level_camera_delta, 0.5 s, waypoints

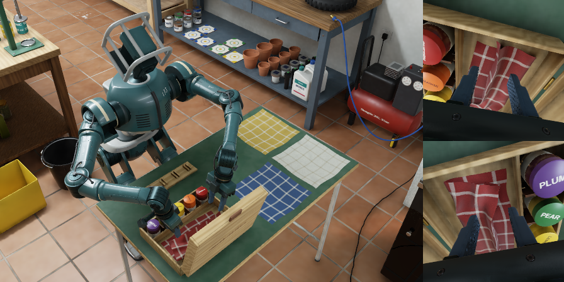R -140 1246 959, 16 98 14, -68 0 74, 44. L 15 1245 1080, -19 97 -17, 68 0 -73, 44. Base. Camera 1333, 0 65 76, 100 0 0

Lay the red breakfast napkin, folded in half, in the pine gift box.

R503562504499500499500 L506563496498500502500 B500500500
